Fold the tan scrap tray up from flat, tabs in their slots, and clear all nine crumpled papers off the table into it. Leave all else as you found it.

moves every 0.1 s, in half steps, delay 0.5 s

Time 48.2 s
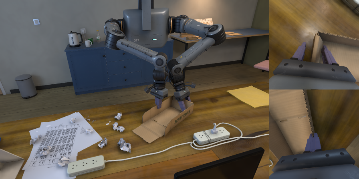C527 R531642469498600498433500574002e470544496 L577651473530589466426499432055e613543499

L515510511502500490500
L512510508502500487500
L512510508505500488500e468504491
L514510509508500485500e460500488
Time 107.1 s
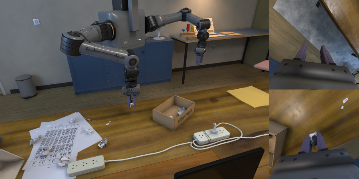C527 R494635467500600500401500510022e428537448 L628613582500600500435500424045e609525650

R592492509500462500500
R589496506500464500500
R589498503500464500500
R589498503500462500500
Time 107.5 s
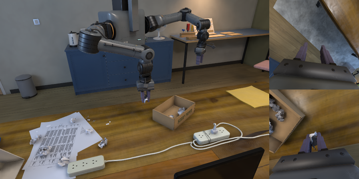C527 R514630471500600500402500482022e448535447 L628613582500600500435500424045e609525650

R589500503499462499500
R580512506499466499500
R565532509499474499500
R543554512500484497500
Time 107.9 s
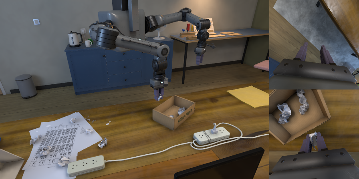C527 R534629473500600500411500455022e468532450 L628613582500600500435500424045e609525650

R520574517500492500500
R505580517500498500500
R502576514e516538515
R501556510e514528512
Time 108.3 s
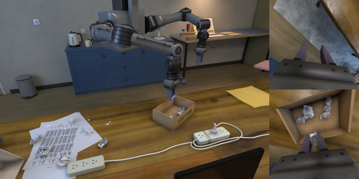C527 R553631474500600500426500433022e485533458 L628613582500600500435500424045e609525650

R503524506
R501504501
hold
hold
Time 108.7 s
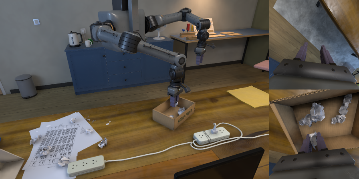C527 R557646477500600500430500429022e493541463 L628613582500600500435500424045e609525650

R500500500500500500540
R500498500500500500540
R499498499500500500540
R499500499500500500540
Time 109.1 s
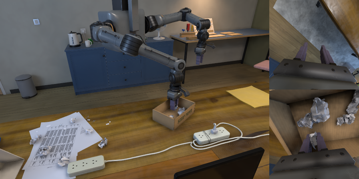C527 R557651478500600500430500429022e495545465 L628613582500600500435500424045e609525650

R500500500500500500540
R501500501500500500534
hold
hold
hold
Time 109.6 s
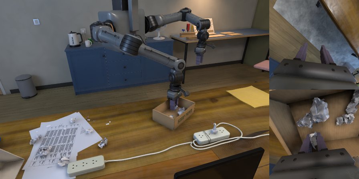C527 R557651478500600500430500429023e495545465 L628613582500600500435500424045e609525650

hold
R500496500
R500488500
R499468496
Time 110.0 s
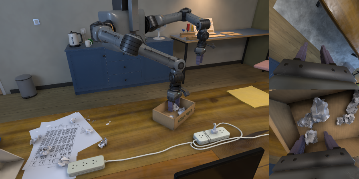C527 R557651478500600500430500429065e495545465 L628613582500600500435500424045e609525650

R496442487
R493420480
R486410475500502500500
R463424468499508501500
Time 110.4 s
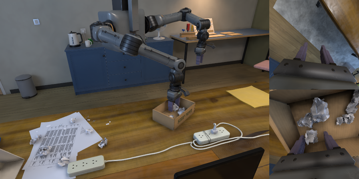C527 R557651478500600500430500429065e495545465 L628613582500600500435500424045e609525650

R431460462499514501500
R409488461497518500500
R400498461497522500500e409490461
R400500461497522500500
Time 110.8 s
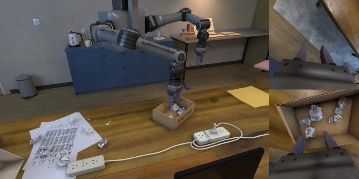C527 R556637475501600500430500429065e491538462 L628613582500600500435500424045e609525650

R402500459496522501500
R402500459496522501500
R402502459497520500500
R402504459497520500500
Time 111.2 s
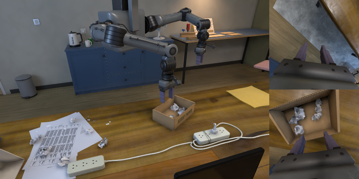C527 R540629467501600498422499437065e477531454 L628613582500600500435500424045e609525650

R402504459497520500500e402498499
R402504457496520501500
R405506454496522501500
R405508454497522500500
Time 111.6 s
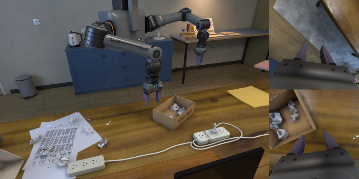C527 R519629458500600495413498451065e456530448 L628613582500600500435500424045e609525650

R405508454497520500500
R403508452494520500500
R405508454494520500500
R405508454497520500500
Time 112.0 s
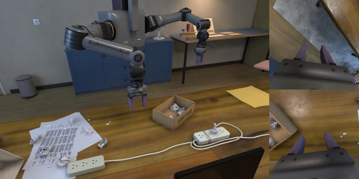C527 R497629449500600492406497466065e434531447 L628613582500600500435500424045e609525650

R405508454497520500500
R405506454497520500500
R405508454496520501500
R403508452494520500500
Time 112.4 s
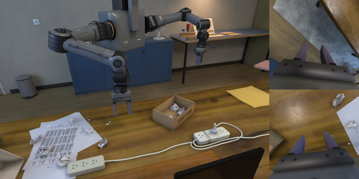C527 R476631438499599489402497481065e413533452 L628613582500600500435500424045e609525650

R403508452496520498500
R405508454497520500500
R406506453496520501500
R405508454494520500500e470512532
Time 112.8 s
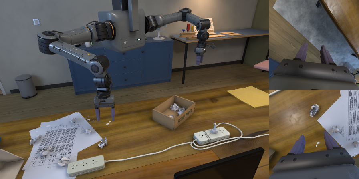C527 R455633428498599488400497496065e396537460 L628613582500600500435500424045e609525650

R403508455494520500500e474514531
R403508455497520500500e482512522
R406506453497520500500
R406510453496520501500
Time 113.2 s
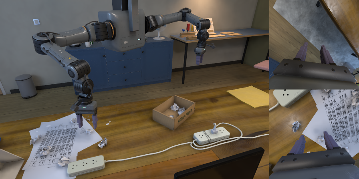C527 R434635418496599486401498512065e385539469 L628613582500600500435500424045e609525650

R405512454494520500500
R409514458494520500500
R420512462496518501500
R445508472497512500500
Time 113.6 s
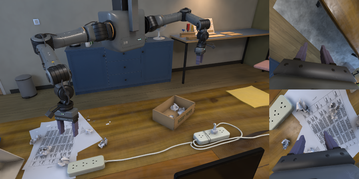C527 R413636408494599484404499527065e379541475 L628613582500600500435500424045e609525650

R475504487
hold
hold
R501498499
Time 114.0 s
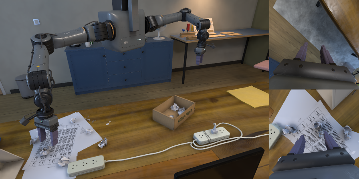C527 R392639398492598482409500541065e379541475 L628613582500600500435500424045e609525650

R501512499500500500522
R500536500
R500554503
R498556504
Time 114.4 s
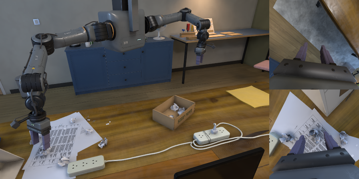C527 R387640395491598481410500544065e380541474 L628613582500600500435500424045e609525650

R500542503
R500520503
hold
hold
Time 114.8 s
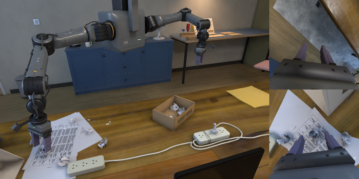C527 R387645395491598481410500545077e382541472 L628613582500600500435500424045e609525650

hold
R501500499500500500460
R501500499500500500460
R500500500500500500460
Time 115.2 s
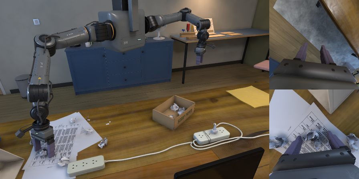C527 R387652396491598482410500544087e385541469 L628613582500600500435500424045e609525650

R500500500500500500460
R500500500500500500460
R500500500500500500460
R500500500500500500460
hold
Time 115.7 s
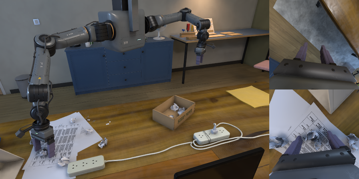C527 R387652396491598481410500544084e385541469 L628613582500600500435500424045e609525650

R500494500
R500484500
R503464500
R510442505
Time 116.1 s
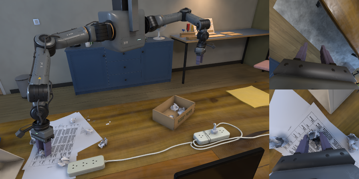C527 R387652396491598481410500544038e385541469 L628613582500600500435500424045e609525650

R536440513
R569460526503498500500
R596480535504496499500
R603490539506496497500
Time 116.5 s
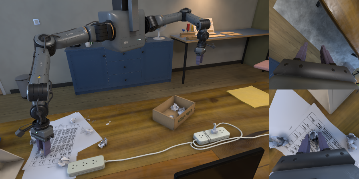C527 R388651396491598481410500544029e384541470 L628613582500600500435500424045e609525650

R601492541506496497500
R600492539504496499500
R601492538504496499500
R603492539504496499500
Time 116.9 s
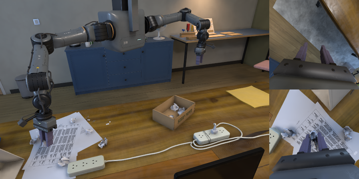C527 R395640399491598482410500544025e380541475 L628613582500600500435500424045e609525650

R603490539506496497500
R603492539506496497500
R601492538504496499500
R601492538504496499500
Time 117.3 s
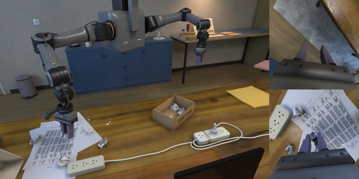C527 R418637408493599484409500541025e382540472 L628613582500600500435500424045e609525650

R601490538504496499500
R603490539504496499500e562488461
R600492539504496499500
R601490538503494497500
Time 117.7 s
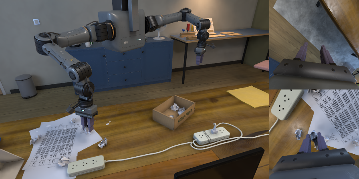C527 R440635416494599488408500538025e390539465 L628613582500600500435500424045e609525650

R600492539506494497500
R603492539506496497500
R601490538504496499500
R603490539503496497500e590490481 Le500502500
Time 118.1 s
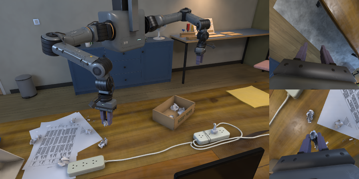C527 R463634425495599490407499536025e403538456 L628613582500600500435500424045e609525650

R601492541503496497500e596476487 Le500504500
R601490538504496499500e598480492
R600492536504496499500e595490498
R596496538504496499500e592486503
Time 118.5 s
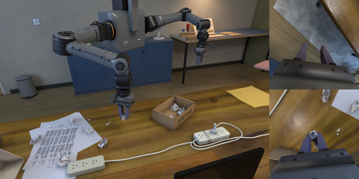C527 R485632433497600493405499532025e420537449 L628613582500600500435500424045e609525650

R594498539503496497500e593480511
R593498537503498497500
R590502537503498497500
R587510537501496499500
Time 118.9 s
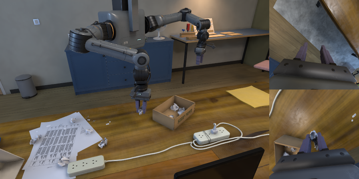C527 R507629442498600496404500529025e441534446 L628613582500600500435500424045e609526650

R562530525501496499500
R521556505
R489574494
R478574490
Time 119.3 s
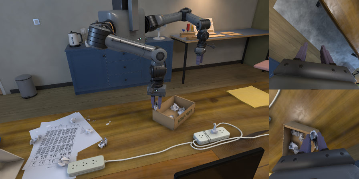C527 R528629451499600499404500527025e461531449 L628613582500600500435500424045e609525650

R484554491
R495524497
R500504497
hold
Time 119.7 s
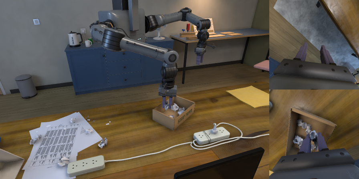C527 R541635456500600500403500525025e474536452 L628613582500600500435500424045e609525650

hold
R500500500500500500537
hold
R500498500
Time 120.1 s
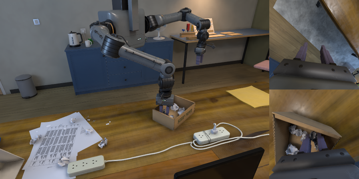C527 R538647454500600500403500525025e473543452 L628613582500600500435500424045e609525650

hold
hold
hold
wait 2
R500496500
